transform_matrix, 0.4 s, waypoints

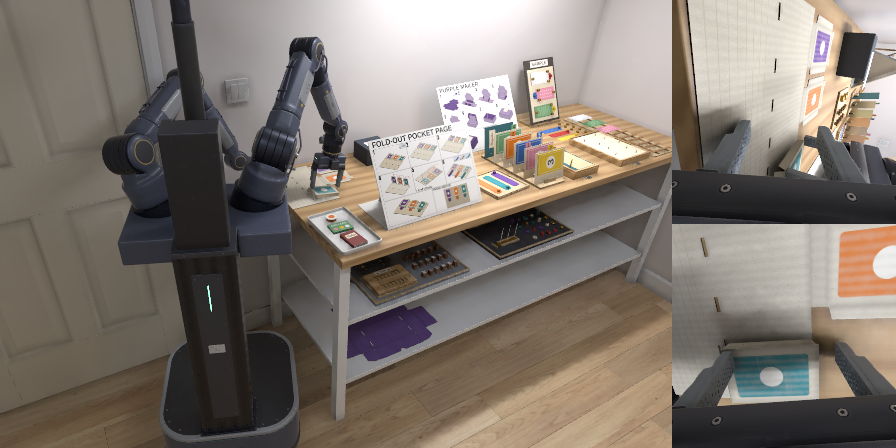R 373 -392 28, -6 16 -98, 34 -93 -17, 98. L 423 -255 43, 29 -82 -50, 17 -47 87, 64. Base. Camera -1334 -166 945, 83 -13 -53, -14 -99 2
right matrix: 0.940 0.336 -0.062 0.373 0.342 -0.926 0.163 -0.392 -0.002 -0.175 -0.985 0.028; gripper: 0.098
left matrix: 0.940 0.171 0.295 0.423 0.341 -0.467 -0.816 -0.255 -0.002 0.868 -0.497 0.043; gripper: 0.064
base: 0.000 0.000 0.000

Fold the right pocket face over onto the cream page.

right matrix: 0.940 0.335 -0.063 0.367 0.341 -0.926 0.164 -0.374 -0.003 -0.175 -0.985 0.022
left matrix: 0.940 0.172 0.294 0.423 0.341 -0.470 -0.814 -0.256 -0.002 0.866 -0.500 0.039; gripper: 0.065
